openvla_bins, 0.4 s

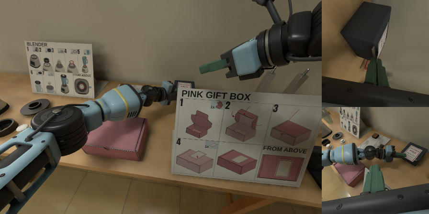R 115 -100 325, -58 2 82, 71 -47 52, 0. L 101 -81 666, 77 -16 62, 24 -82 -51, 0. Base. Head 0 43. Camera 478, 0 -73 -68

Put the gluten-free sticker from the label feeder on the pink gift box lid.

128 128 128 128 128 128 0 122 103 96 128 128 128 0 128 128 128 128 128
